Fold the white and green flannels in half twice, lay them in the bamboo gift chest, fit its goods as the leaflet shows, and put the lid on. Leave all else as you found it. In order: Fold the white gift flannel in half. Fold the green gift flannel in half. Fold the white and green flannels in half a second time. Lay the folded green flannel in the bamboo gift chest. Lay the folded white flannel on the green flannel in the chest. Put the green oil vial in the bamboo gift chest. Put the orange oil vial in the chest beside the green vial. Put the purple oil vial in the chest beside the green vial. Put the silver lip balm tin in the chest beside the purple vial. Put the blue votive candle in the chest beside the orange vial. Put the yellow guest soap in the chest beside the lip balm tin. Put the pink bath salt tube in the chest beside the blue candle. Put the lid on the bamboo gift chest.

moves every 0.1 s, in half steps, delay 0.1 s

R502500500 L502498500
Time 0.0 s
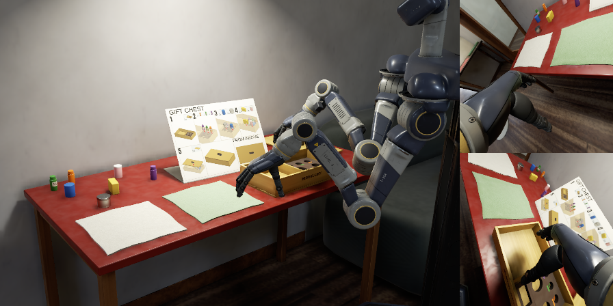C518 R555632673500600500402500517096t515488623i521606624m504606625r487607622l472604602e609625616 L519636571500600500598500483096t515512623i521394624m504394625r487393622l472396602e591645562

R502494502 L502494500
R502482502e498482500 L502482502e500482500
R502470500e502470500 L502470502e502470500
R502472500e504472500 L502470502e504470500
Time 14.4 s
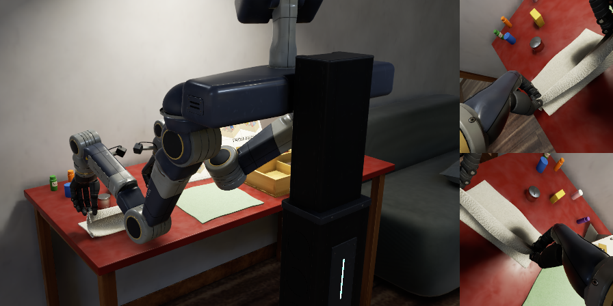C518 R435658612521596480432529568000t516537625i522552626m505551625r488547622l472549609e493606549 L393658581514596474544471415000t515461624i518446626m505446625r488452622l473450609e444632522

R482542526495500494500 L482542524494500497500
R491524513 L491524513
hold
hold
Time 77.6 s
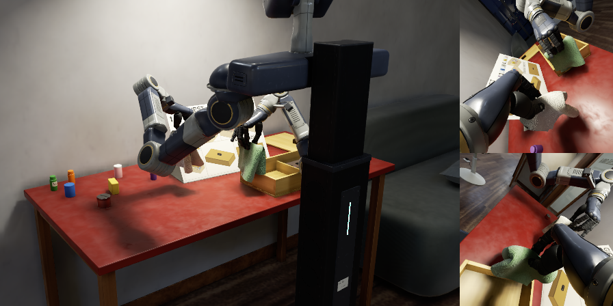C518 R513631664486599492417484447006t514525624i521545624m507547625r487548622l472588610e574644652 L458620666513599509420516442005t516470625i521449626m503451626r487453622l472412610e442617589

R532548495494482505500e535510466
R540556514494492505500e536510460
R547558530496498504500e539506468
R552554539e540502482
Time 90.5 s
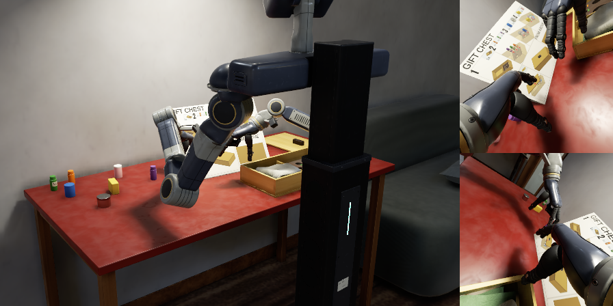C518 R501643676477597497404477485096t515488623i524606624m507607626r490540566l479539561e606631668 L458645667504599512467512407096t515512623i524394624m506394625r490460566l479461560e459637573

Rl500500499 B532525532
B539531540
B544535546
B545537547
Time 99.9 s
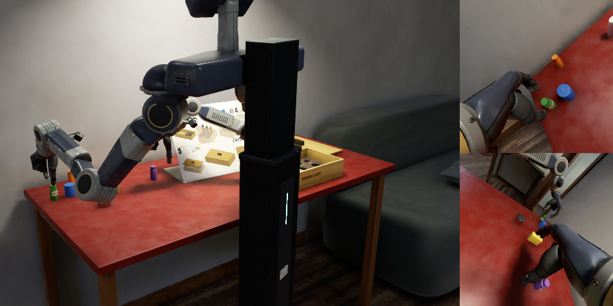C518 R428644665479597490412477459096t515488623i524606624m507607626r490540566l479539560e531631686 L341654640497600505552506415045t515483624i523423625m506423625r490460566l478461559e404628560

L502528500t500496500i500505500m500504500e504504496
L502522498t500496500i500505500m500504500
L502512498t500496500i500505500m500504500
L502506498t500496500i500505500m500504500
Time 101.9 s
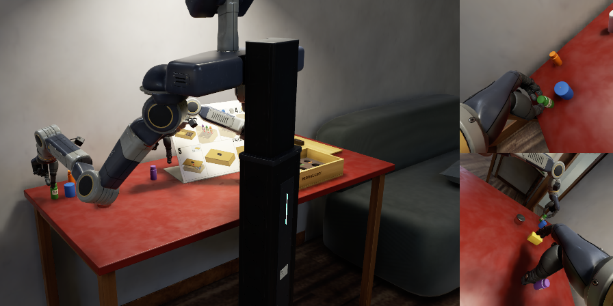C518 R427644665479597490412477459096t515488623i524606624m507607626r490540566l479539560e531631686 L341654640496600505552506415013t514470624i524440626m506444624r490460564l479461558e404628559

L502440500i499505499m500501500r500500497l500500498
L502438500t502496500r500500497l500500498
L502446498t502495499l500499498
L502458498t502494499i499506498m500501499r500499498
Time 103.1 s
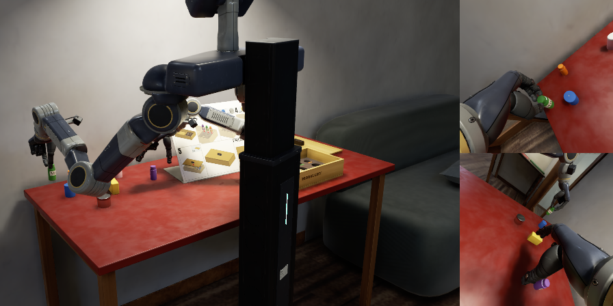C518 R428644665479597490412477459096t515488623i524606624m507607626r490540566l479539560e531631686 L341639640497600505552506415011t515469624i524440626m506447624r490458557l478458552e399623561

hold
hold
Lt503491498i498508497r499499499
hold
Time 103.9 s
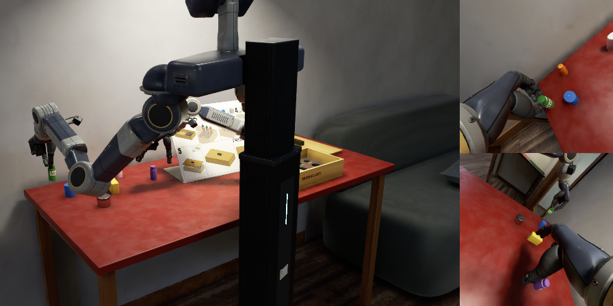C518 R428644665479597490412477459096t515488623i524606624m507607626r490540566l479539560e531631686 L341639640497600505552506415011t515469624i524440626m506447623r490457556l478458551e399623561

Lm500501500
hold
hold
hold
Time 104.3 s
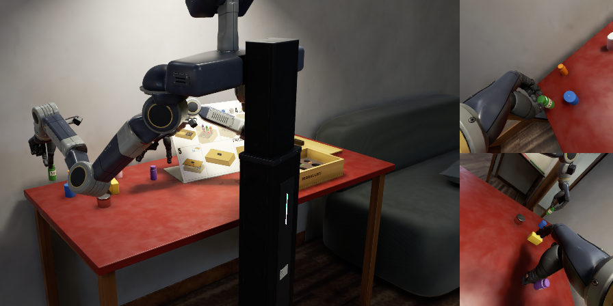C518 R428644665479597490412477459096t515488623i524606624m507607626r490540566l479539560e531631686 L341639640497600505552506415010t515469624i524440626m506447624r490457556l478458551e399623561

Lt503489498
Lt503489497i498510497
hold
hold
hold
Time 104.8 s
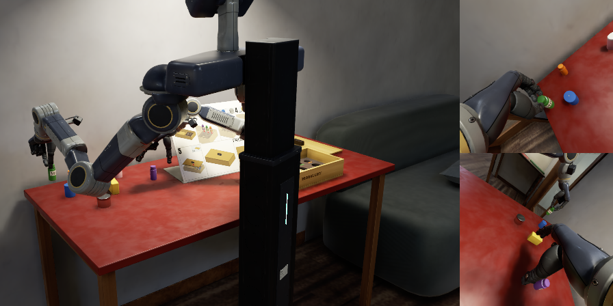C518 R428644665479597490412477459096t515488623i524606624m507607626r490540566l479539560e531631686 L341639640497600505552506415010t515469624i524440626m506447624r490457556l478458551e399623561

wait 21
Li498511496
hold
hold
hold
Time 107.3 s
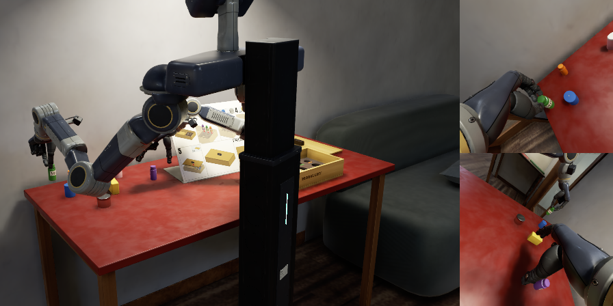C518 R428644665479597490412477459096t515488623i524606624m507607626r490540566l479539560e531631686 L341639640497600505552506415010t515469624i524441626m506447624r490457556l478458551e399623561

hold
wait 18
L502536498
L502574498
L502576498m500500501e521522492
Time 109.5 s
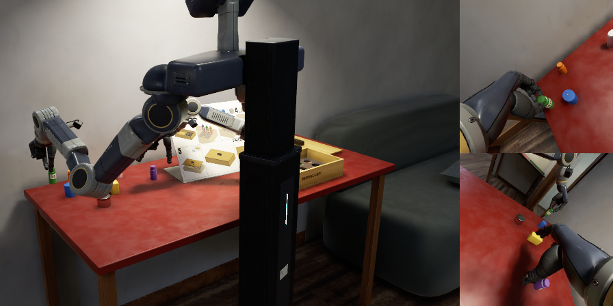C518 R428644665479597490412477459096t515488623i524606624m507607626r490540566l479539560e531631686 L341647640497600505552506415010t515469624i524441626m506447624r490457556l478458551e402626560

L500558500
L502540498
L502524498
L502512498
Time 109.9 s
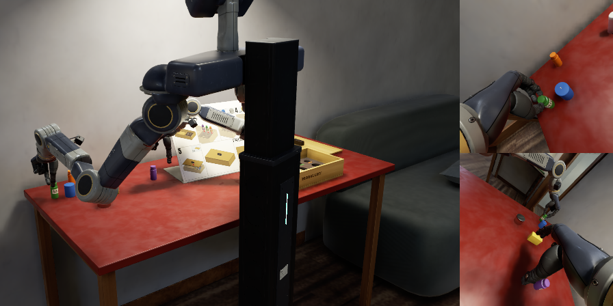C518 R427644665479597490412477459096t515488623i524606624m507607626r490540566l479539560e531631686 L341657640497600505552506415010t515469624i524441626m506447625r490457556l478458551e404628559

L502508500
hold
hold
hold
hold
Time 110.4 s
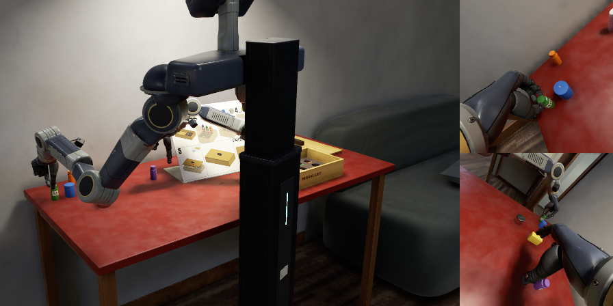C518 R428644665479597490412477459096t515488623i524606624m507607626r490540566l479539560e531631686 L341658640496600505552506415010t515469624i524441626m506447625r490457556l478458551e405628559

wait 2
Lt502493499i498506498
L502500498t500499500i500501500
L504504498t500501500i500499500m500499500
L504508498t500502500i500497500m500497500
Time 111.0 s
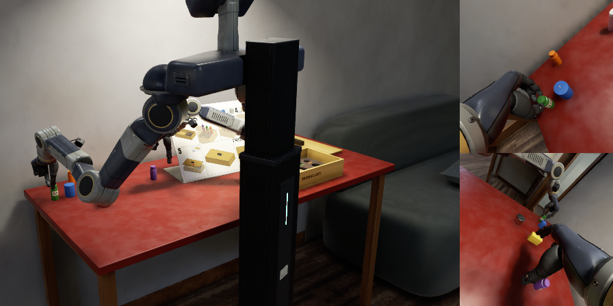C518 R428644665479597490412477459096t515488623i524606624m507607626r490540566l479539560e531631686 L341658640497600505552506415012t515471625i524440626m506447625r490457556l478458551e405629559

L504510500t500503500i500496500m500495500
L504508500t501506499i500492499m500490500r500501501l500501501
Lt500511500i500488500m500482501r500500503l500500503
L504504498t500508500i500491499m500480501r500501504l501502505
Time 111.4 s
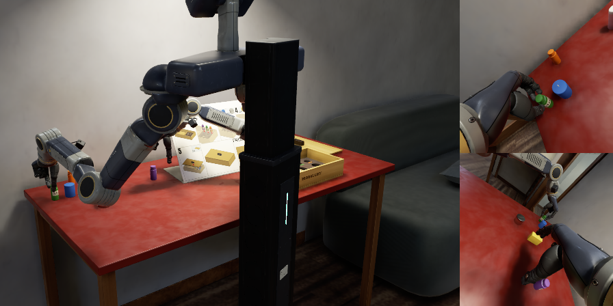C518 R428644665479597491412477459096t515488623i524606624m507607626r490540566l479539560e531631686 L341659640496600505552506415027t515477624i524432626m506439623r490458557l478459552e406629559

Lt500503500m500479501r501503505l501501503
Lm500493501r500502506l501502504
Li499500500m500501501
Lr500499503l501501503
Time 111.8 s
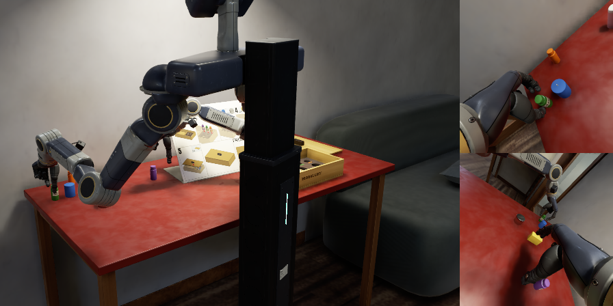C518 R427644665479597490412477459096t515488623i524606624m507607626r490540566l479539560e531631686 L341660640497600505552506415040t515480624i524427625m506423625r490460564l478461557e406629559

Lm500504500r500500502
L502498500l500500501
hold
hold
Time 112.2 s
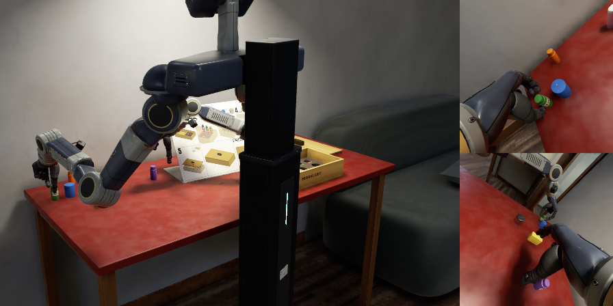C518 R428644665479597490412477459096t515488623i524606624m507607626r490540566l479539560e531631686 L341660640497600505552506415038t515480624i523427625m506427625r490460566l478461559e406629559

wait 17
L502498500t500496500i500504500m501505500
L502498502
Li500504500m500505500
Lt500497500i500504500m500505500
Lt500497500i500504500m500505500
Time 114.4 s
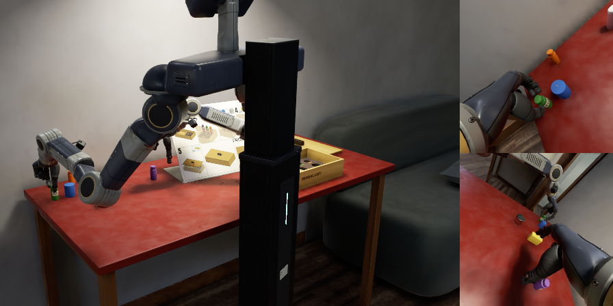C518 R428644665479597490412477459096t515488623i524606624m507607626r490540566l479539560e531631686 L341660640497600505552506415030t515476624i523431625m506432625r490460566l478461559e406629559

Lt500497500i500504500m500505500
Lt500497500i500505500m500505500
Lt500496500i500505500m500505500
Lt500496500i500505500m500505500
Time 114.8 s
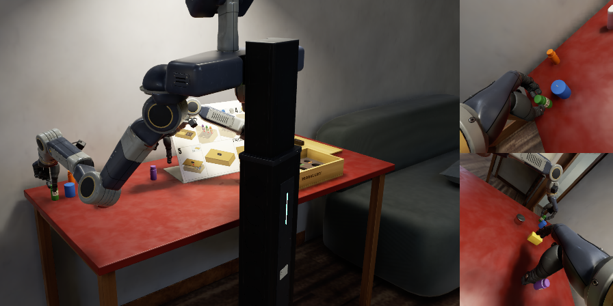C518 R428644665479597490412477459096t515488623i524606624m507607626r490540566l479539560e531631686 L341660640497600505552506415021t515473624i523437625m506438625r490460566l478461559e406629559

Lt500501500i501500500m500505500
Lt500499500i500501500m500501500
Lt500493499i500503499m500502499r500500499
Lt501490498i499504499m500502498r500500497l501499498
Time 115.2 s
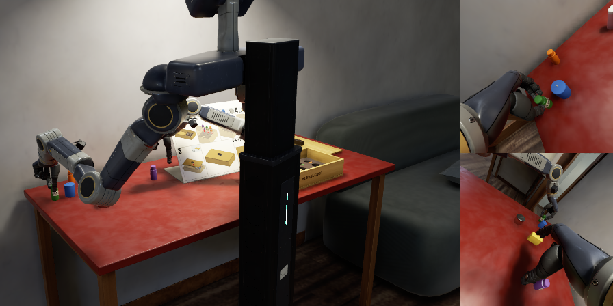C518 R428644665479597490412477459096t515488623i524606624m507607626r490540566l479539560e531631686 L341660640497600505552506415019t515474625i524438626m507441626r490460566l478461559e406629559

Li499505499m500503498
L500498498m500504499r500500497l501499497
L500494498r500500497
L502484500l500500498
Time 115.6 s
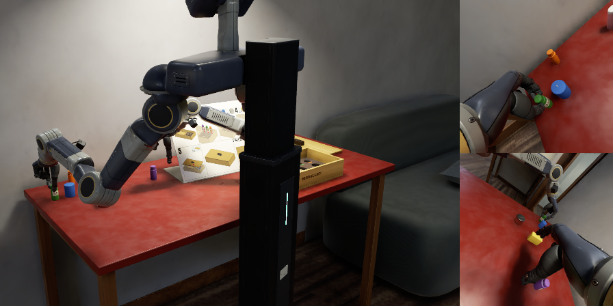C518 R428644665479597490412477459096t515488623i524606624m507607626r490540566l479539560e531631686 L341660640497600505552506415016t515471624i524439626m507441625r490460563l479460557e406629559

L502474500t500492498m499503498r500500497l500500498
L502458500t500491498i499505498m499504498l500500498
L502446498r500499497l500499498
L502440498l500499498
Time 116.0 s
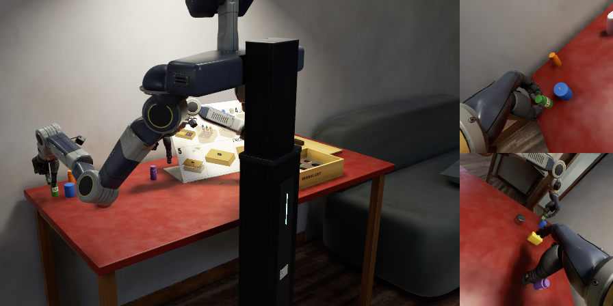C518 R427644665479597490412477459096t515488623i524606624m507607626r490540566l479539560e531631686 L341654640497600505552506415014t515470624i524440626m506442625r490460560l479460554e404628559

L500438498t501492498r500499498l500499498
L502446500
L502458500
L502478500r500499499l500499499
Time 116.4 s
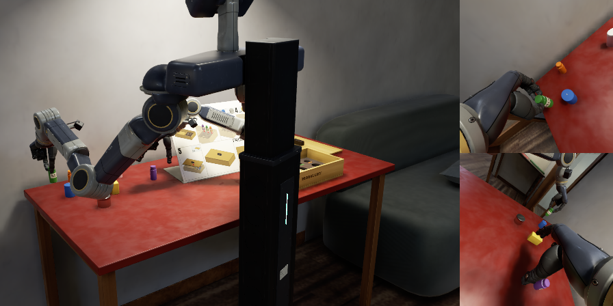C518 R428644665479597490412477459096t515488623i524606624m507607626r490540566l479539560e531631686 L341641640497600505552506415014t515470624i523440625m506443625r490459557l478459552e400623561

L502492500
hold
hold
hold
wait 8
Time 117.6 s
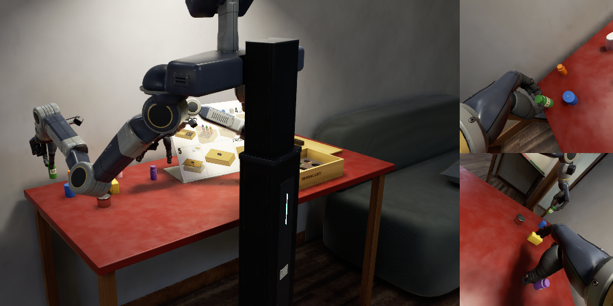C518 R428644665479597490412477459096t515488623i524606624m507607626r490540566l479539560e531631686 L341639640497600505552506415014t515470624i523440625m506443625r490458556l478458551e400623561

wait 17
R468500503500506500500t500512502i500490502m500493500 L531494485500506500500e508510483
R433502509500514500500t500517501i500484501m500488499 L562492472500514500500e521524470
R411502511500518502500t500516501m500489500 L579492462500522500500e531532467
R401502512500520502500t500511500i500490500m500488500 L590490457500526498500t501490497i499506498r499499499e535532468
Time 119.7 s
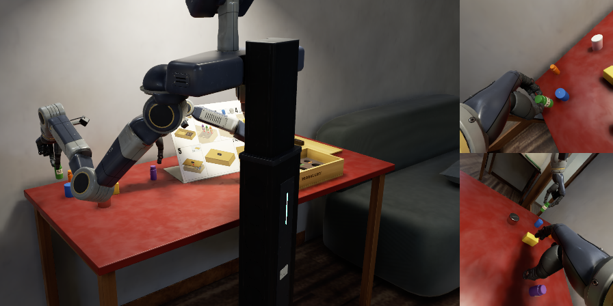C518 R415644667478597492409477466075t515503624i524591626m507596625r490540566l479539560e520629690 L353638635497600505544506410014t515470624i523440625m506443625r490458556l478458551e404628555

R397502512500520502500t500507500i500490500m500488500 L594488457500526498500t501489497m500504498e539532470
R395502514500522504500t500507500i500495500m500488500 L594488457500526500500i499507498m500505498e540528474
R395502514500522504500i500496500m500495500 L592490459500524498500e538526478
R395502514500522502500t500501500m499500500 L585490462498522498500
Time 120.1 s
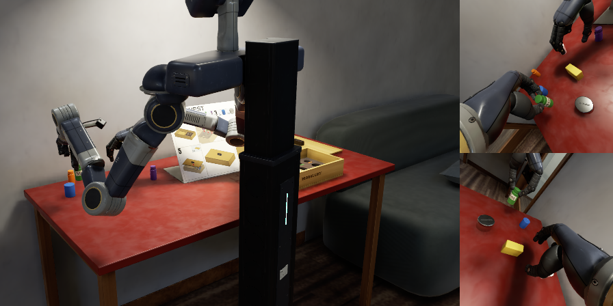C518 R391645670477597495405476481057t515512624i524583626m507583625r490540566l479539560e501624694 L373636626498600506526507404014t515470624i524440625m506443625r489457556l478458551e413635549

R395502514500522502500t500505500i500496500m500499500r500500499l500500499 L569492469498520498500
R395502514500522504500t500501500i500499500m500498500r499500500l500500499 L552494477500514498500
R395502514502522504500t500504500i500498500m500497500r500500499e412462480 L531496487500508498500
R395502514502522504500t500498500i500501500r500500501l500500501e411456474
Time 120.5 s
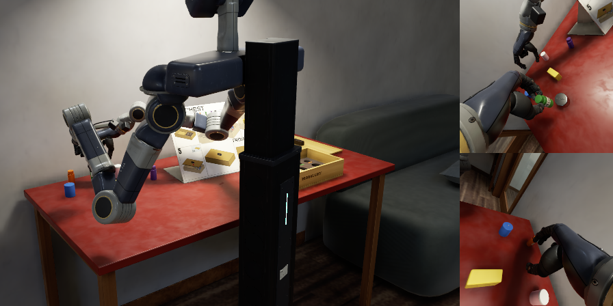C518 R368646673476597499403476497052t515514624i524581626m506582625r490540566l478539559e481617691 L384634621499600506516506401014t515470624i524440625m506443625r489457556l478458551e419638547

R399500514500520504500e414456464
R409502513500518504500e419458456
R435514510500514504500l501500500e440470460
R460522506502510502500
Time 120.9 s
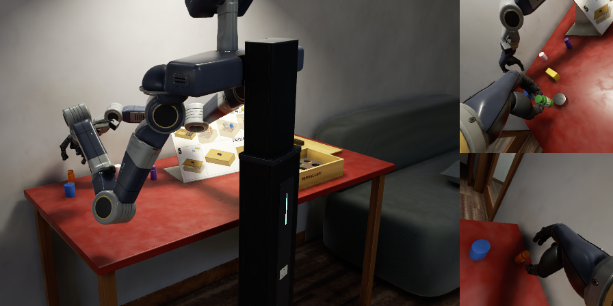C518 R348648676475597502404475509054t515513624i524581626m506581625r490540567l478539560e464608682 L384634621499600506515506401014t515470624i524440625m506443625r489457556l478458551e419638547

R482516504
hold
hold
R504498502500500502500
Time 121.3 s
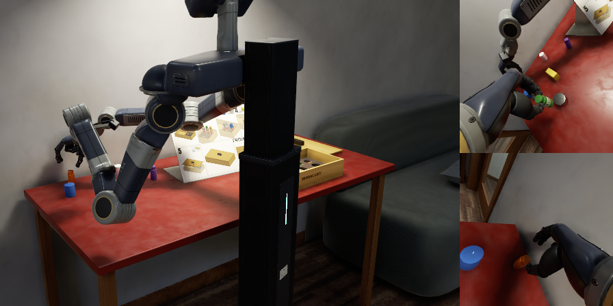C518 R345650676475597503404475511054t515512624i524581626m506581625r490540567l479539560e461607680 L384634621499600506515506401014t515470624i524440625m506443625r489457556l478458551e419638547

hold
R504500500t500504500i500496500m500496500
R504510500t500505500i500495500m500495500
R504522502t500505500i500495500m500495500
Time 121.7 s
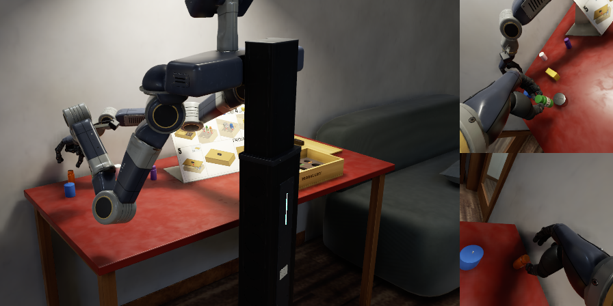C518 R345651676475597503404474511048t515515624i524578626m506578625r490540567l479539560e462607680 L384634621499600506515506401014t515470624i524440625m506443625r489457556l478458551e419638547

R504530500t500504500i500495500m500495500
R504530500t500504500i500495500m500495500
R504526500t500504500i500494500m500495500
R504520500t500504500i500494500m500495500
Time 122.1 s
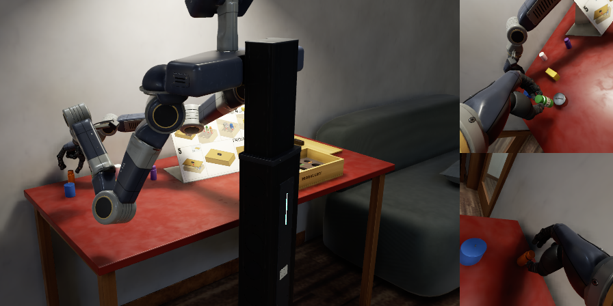C518 R346658677475597503404474511037t515520624i524572626m506572625r490540567l479539560e462610678 L384634621499600506515506401014t515470624i524440625m506443625r489457556l478458551e419638547

R504512500t500504500i500494500m500495500
R504506500t500504500i500494500m500495500
Rt500504500i500494500m500495500
Rt500504500i500494500m500495500
